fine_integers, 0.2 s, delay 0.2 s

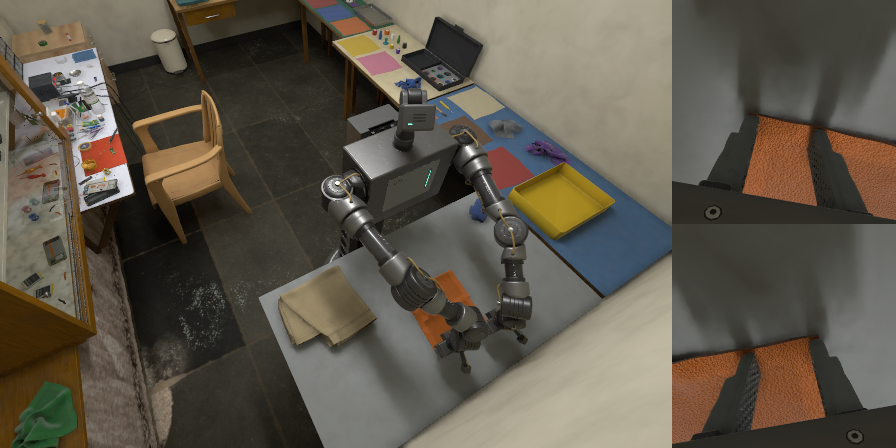R 594 -94 776, -10 1 -99, -7 -100 0, 40. L 616 103 776, -10 1 -99, -6 -100 0, 40. Base. Camera 653 -599 2038, -49 28 -83, 49 87 1
59385,-9352,77596,-31303,1042,1587,3990,61566,10307,77577,-31335,1014,1595,3983,0,0,0

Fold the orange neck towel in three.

59475,-8387,77259,-31313,1045,1666,2236,61445,9354,77214,-31345,1010,1558,2812,-3,0,0
